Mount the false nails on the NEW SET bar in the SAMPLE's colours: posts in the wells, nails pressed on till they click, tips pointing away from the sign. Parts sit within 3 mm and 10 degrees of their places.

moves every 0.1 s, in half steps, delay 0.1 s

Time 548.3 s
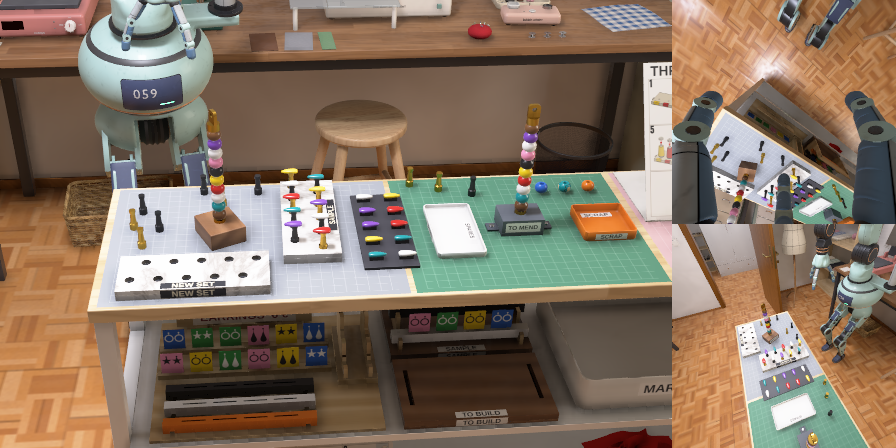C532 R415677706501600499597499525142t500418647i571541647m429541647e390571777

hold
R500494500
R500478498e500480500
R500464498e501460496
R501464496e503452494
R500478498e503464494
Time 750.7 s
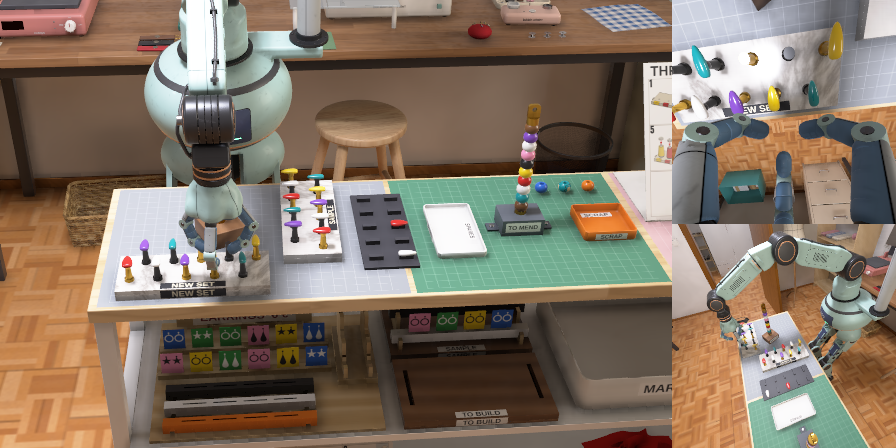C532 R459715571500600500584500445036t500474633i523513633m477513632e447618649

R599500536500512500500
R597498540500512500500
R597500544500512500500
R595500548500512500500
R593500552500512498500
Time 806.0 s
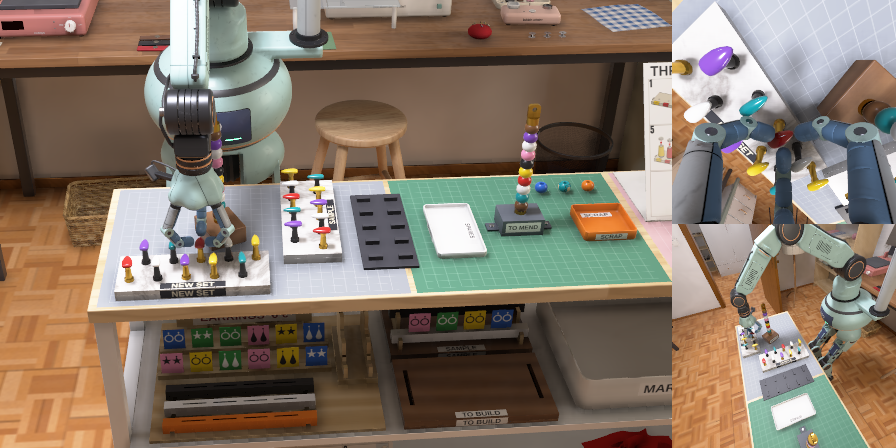C532 R443723591500600500584500554022t500481632i517510633m484509633e439604656

Rt500503500i496498500m504497500
Rt500498500i496498500m500499499
Rt500501499i498499499m503498498
Ri497499498m504497497
hold
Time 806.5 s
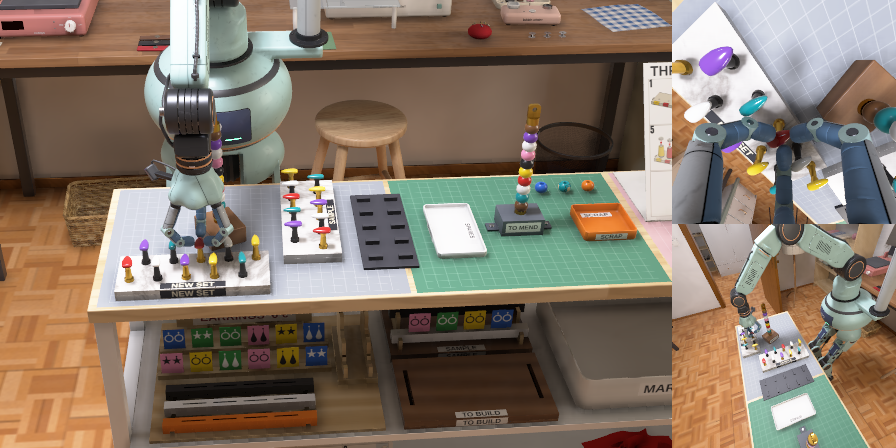C532 R443723591500600500584500554018t500481633i514508633m486509633e439604656

R500498500
R500496500
R500496500
Rm503498498
hold
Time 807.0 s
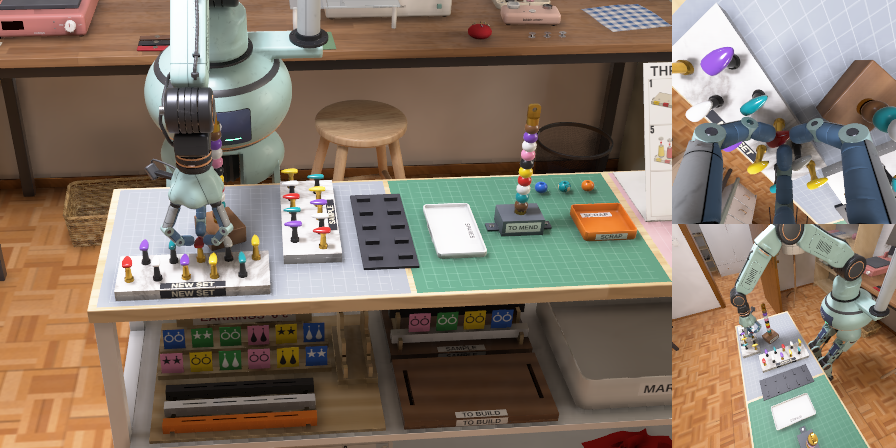C532 R443722591500600500584500554018t500481633i514508632m486509633e439603656

hold
R500502500500494500500
R500504502500488500500
R498504502500490500500
hold
hold
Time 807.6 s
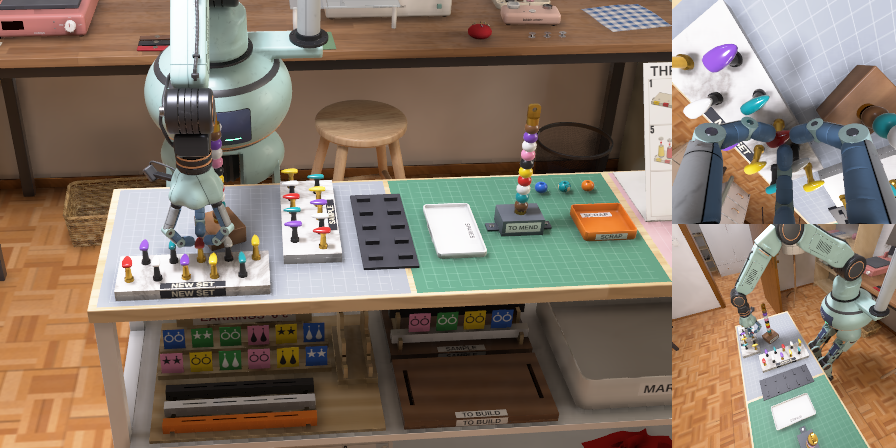C532 R443723591500600500581500559018t500481633i513508632m486509633e439603656

hold
Rt500501499i500499499m501499499
Rt500499500i499500500m500499500
Rt500498500i502501500m498501500
Rt500496500i504503500m496502500
Rt500493500i509505500m491505500
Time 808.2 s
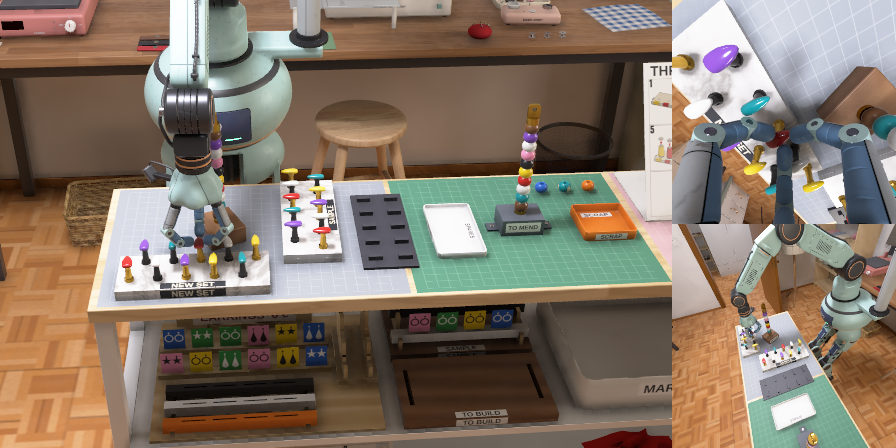C532 R443723591500600500581500559020t500480633i514508632m486509633e439603656

Rt500495500
hold
Rm498501500
hold
hold
hold
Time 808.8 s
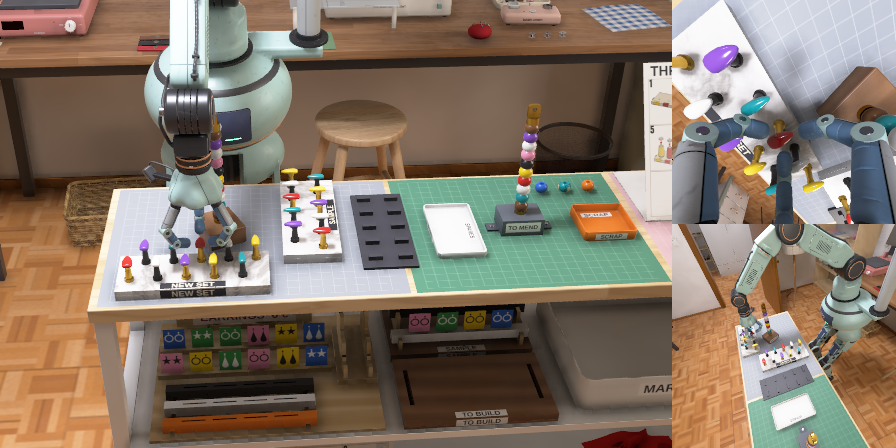C532 R443723591500600500581500559036t500474633i522513632m478513633e439603656

hold
R500490500
R500474500
R502452498
R502430498
R508414494
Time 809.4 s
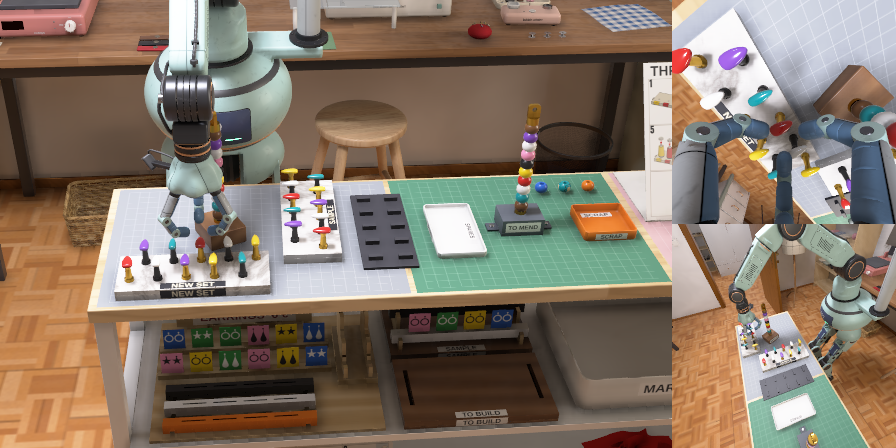C532 R443713591500600500581500559036t500474633i522513632m478513633e439598660

R516412486
R528422477
R539442469
R549458473
R556470487
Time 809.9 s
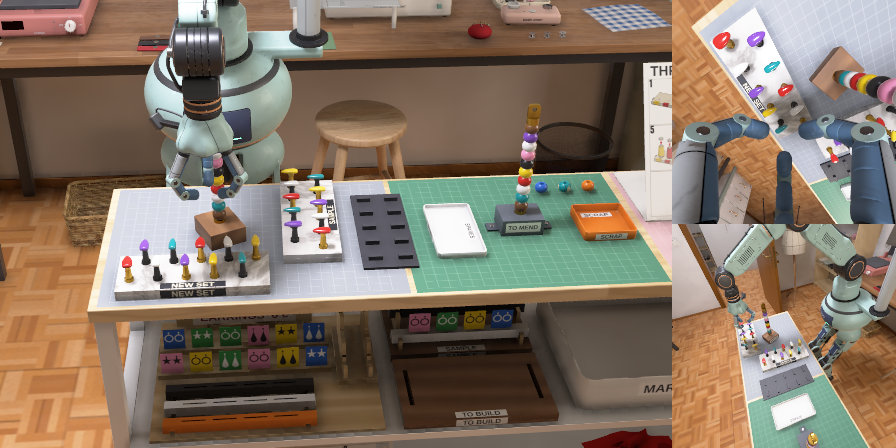C532 R452694585500600500581500559036t500474633i522513632m478513633e443595663

R564480509
R571488533
R577494548
R573500552500500500500
R561508547
